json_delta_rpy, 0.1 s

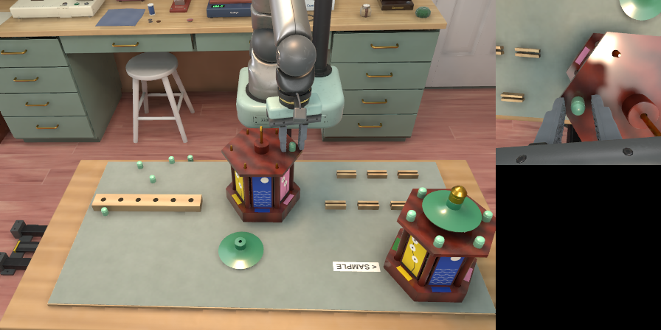R 430 48 187, 0 -1 -100, 17 -99 1, 30. Camera 1188 8 820, -74 -6 -67, -5 100 -4

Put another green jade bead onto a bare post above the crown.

{"arm": {"position": {"x": -0.1, "y": 0.0, "z": 2.4}}}
